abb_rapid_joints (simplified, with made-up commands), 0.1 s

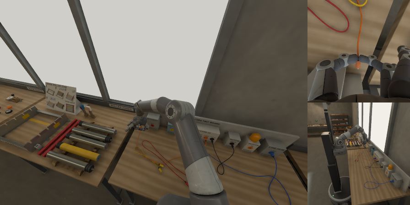R joints -20 63 29 71 -44 59 -59, 605 429 71, 0 8 -100, -10 99 8, 1, tips 0 -14 158, 30 113 166, 0 10 160, -30 113 166. Torso joints 868. Base. Camera 23 176 898, 75 17 -64, 22 -98 0
MoveAbsJ [-20.2,62.9,28.8,70.6,-43.8,58.9,-59.3], v10, fine, tool0;
g_MoveTo 0.7;
Set_thumb [0.0,-14.5,157.9];
Set_index [30.3,112.8,165.9];
Set_middle [0.0,9.6,160.0];
Set_ring [-30.3,112.7,165.8];
Set_torso [868.5];
Set_base [0.0,0.0,0.0];

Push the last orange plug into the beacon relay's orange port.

MoveAbsJ [-13.6,57.1,29.5,82.5,-42.3,52.5,-58.4], v500, fine, tool0;
g_MoveTo 0.0;
Set_thumb [0.0,-12.1,156.9];
Set_index [30.3,112.6,166.3];
Set_middle [0.0,4.9,157.8];
Set_ring [-30.3,112.7,165.7];
Set_base [0.2,0.0,0.0];
